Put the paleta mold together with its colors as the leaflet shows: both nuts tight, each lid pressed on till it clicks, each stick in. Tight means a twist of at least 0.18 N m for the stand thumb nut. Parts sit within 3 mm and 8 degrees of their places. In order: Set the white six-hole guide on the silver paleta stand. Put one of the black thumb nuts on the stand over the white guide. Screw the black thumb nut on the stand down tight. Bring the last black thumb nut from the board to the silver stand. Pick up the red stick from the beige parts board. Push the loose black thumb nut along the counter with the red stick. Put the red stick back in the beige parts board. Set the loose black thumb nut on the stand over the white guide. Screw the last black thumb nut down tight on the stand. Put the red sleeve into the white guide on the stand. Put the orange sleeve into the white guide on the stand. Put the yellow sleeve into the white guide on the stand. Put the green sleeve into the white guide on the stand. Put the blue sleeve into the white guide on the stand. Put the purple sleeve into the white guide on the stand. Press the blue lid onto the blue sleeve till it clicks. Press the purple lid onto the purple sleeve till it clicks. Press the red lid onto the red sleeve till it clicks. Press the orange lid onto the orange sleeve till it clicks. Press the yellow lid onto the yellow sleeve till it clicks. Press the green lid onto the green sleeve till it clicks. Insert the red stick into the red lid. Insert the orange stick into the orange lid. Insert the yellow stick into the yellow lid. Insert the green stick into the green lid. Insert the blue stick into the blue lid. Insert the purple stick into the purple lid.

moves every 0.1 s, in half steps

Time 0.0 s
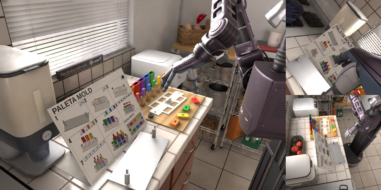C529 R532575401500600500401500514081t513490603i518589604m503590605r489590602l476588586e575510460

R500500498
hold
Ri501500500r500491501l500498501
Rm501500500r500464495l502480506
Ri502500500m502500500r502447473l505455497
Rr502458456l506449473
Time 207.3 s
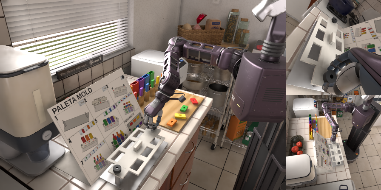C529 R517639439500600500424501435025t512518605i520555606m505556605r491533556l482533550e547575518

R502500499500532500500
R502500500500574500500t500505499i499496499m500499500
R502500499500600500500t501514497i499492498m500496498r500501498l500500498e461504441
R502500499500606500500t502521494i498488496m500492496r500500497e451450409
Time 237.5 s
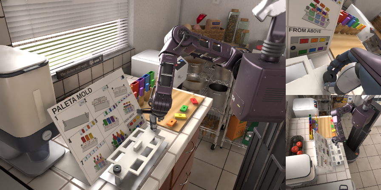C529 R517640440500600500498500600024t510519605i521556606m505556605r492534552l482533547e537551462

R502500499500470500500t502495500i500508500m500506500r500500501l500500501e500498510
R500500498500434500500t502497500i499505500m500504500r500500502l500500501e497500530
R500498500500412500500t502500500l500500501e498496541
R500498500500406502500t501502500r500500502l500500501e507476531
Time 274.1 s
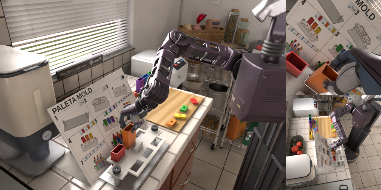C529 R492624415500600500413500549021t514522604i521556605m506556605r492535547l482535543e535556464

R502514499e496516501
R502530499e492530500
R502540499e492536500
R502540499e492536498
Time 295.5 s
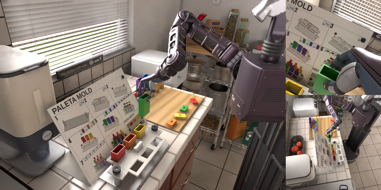C529 R506611447482594471416501554021t512521605i520555605m504555606r492535547l482535543e550544510

R492504383e458472380
R492504383e469476377
R492502385500498502500e475490385
R492504383e478506391
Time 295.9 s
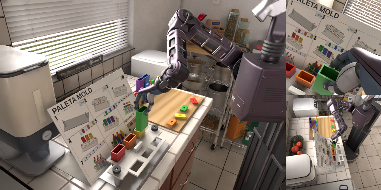C529 R504612423482594471415500553021t512521605i520555605m504555606r492535547l482535543e543539485

R492506383e483518395
R492508385e483536403
R491512386e478562416
R493522395e475584426
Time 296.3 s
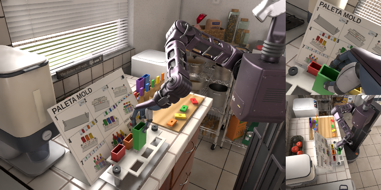C529 R502614399482594471415501553021t512521605i520555605m504555606r492535547l482535543e539547464

R493532412e484580432
R496538441e492562451
R498534468
R500520490
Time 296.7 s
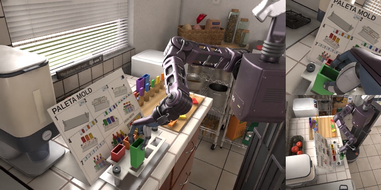C529 R500621388482594471415500553021t512521605i520555605m504555606r492535547l482535543e536560453

hold
hold
hold
hold
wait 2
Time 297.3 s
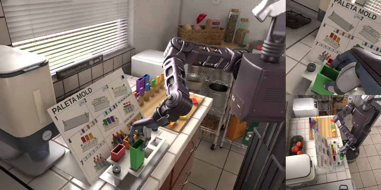C529 R500621388482594471415500553021t512521605i520555605m504555606r492535547l482535543e536561453

R503500503
hold
hold
hold
R500500502500498500500
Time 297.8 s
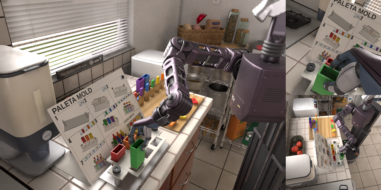C529 R501622389482594471415500553021t512521605i520555605m504555606r492535547l482535543e536561453

R498502501502494500500t500522493i498490497m500487494r500501500e496510509
R498504501
R500506500
R502508499
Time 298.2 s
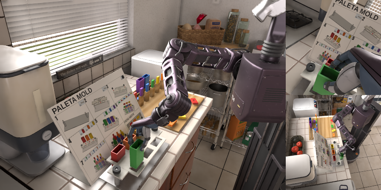C529 R500622389483594471414500551021t511521605i520555605m505555605r492536547l482535543e536562454

R502512499
R502514499
R502512500
R502508500
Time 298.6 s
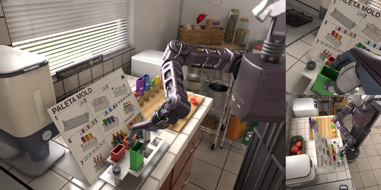C529 R500625389483594471414500551021t511521605i520555605m505555605r492536547l482535543e535564454

hold
hold
R502498499
hold
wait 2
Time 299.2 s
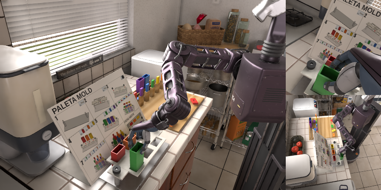C529 R500626389483594471414500551021t511521605i520555605m505555605r492536547l482535543e535564454

R502514500
R502530500e496528501
R502540499e494542499
R500540500e496540501
